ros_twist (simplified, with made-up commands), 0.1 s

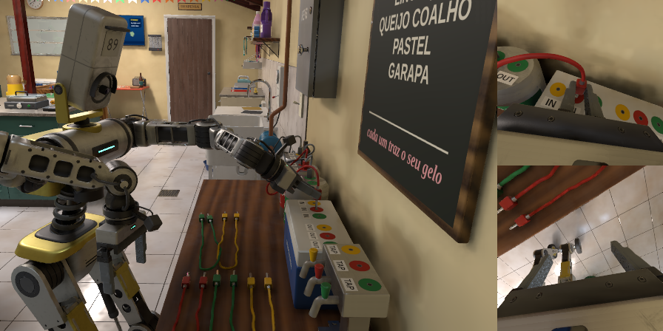R 343 -291 103, 0 0 -100, 0 -100 0, 110. L 696 55 199, 78 35 -52, 40 -91 0, 17. Base. Camera 768 -912 553, -24 93 -28, 97 26 2

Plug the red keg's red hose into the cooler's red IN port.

right_twist: {linear: {x: 0.000, y: 0.000, z: 0.000}, angular: {x: 0.00, y: 0.00, z: 0.00}}
right_gripper: {position: 0.110}
left_twist: {linear: {x: -0.001, y: 0.000, z: -0.046}, angular: {x: -0.05, y: 0.08, z: -0.01}}
left_gripper: {position: 0.000}
cmd_vel: {linear: {x: 0.000, y: 0.000}, angular: {z: 0.00}}
